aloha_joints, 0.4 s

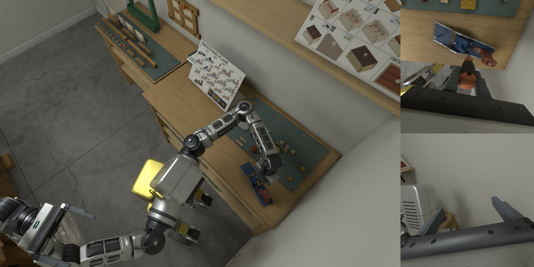R joints 58 146 47 70 -38 115 -159, -39 -273 683, 97 6 -24, 8 -99 7, 110. L joints 105 56 -95 110 -73 92 110, 398 222 191, -7 -9 -99, 83 -56 -1, 31. Torso joints 435. Base. Camera 314 -164 1321, -23 41 -88, 93 37 -7
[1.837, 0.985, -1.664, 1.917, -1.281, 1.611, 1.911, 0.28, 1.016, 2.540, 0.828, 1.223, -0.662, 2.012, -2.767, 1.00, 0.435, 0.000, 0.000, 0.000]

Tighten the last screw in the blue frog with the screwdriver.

[1.858, 1.007, -1.700, 1.945, -1.296, 1.558, 2.313, 0.00, 1.020, 2.537, 0.828, 1.228, -0.661, 2.011, -2.765, 1.00, 0.436, 0.000, 0.000, 0.000]
